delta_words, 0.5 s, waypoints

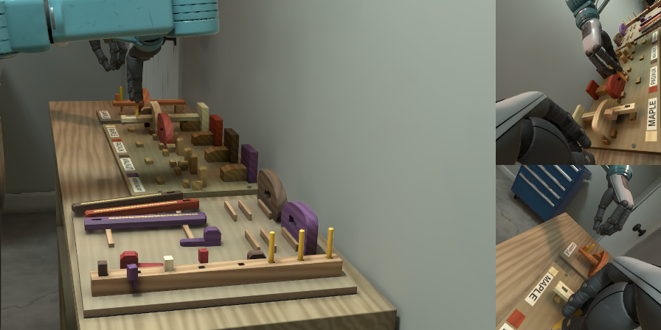R -231 310 1557, -1 100 3, -25 -3 97, 0, tips 15 38 124, 24 50 125, 7 53 125. L -326 280 1769, 23 96 -12, -85 26 46, 5, tips 15 -37 124, 21 -56 125, 4 -57 125. Base. Camera 424, 1 28 96, 100 -4 0

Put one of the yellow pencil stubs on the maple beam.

R left 24 up 1 away 73 ccw 2t500501500i500500500m500500500 L right 0 tipaway 0 open 1t500500500i500500500m500500499
